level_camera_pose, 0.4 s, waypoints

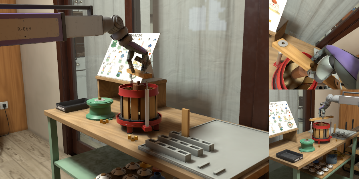R 15 185 1361, 0 100 0, 96 0 29, 30, tips 15 23 122, 24 68 123, 5 68 123, -8 29 65, -17 31 56. Base. Camera 456, 0 20 98, 100 2 0
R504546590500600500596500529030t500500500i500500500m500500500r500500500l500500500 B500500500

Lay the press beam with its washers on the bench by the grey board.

R504545590500600499595500530015t503530488i498483496m500483493r500500499 B500501500
